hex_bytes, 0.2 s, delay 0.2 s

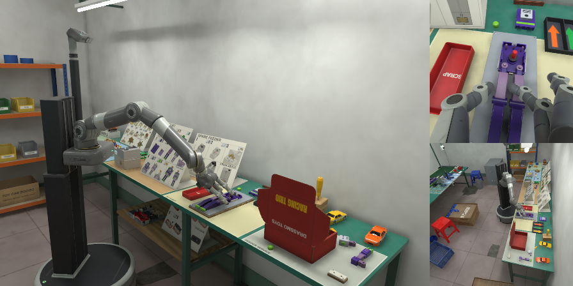R 19 684 1636, 39 80 45, 75 1 -67, 30, tips 0 -27 176, 30 101 173, 0 26 178, -30 100 173. Base. Camera 1558, 1 24 97, 100 -3 0

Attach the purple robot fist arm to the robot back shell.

8288017D0800800800CAE8008008008008447D18008008008008447D2800800800
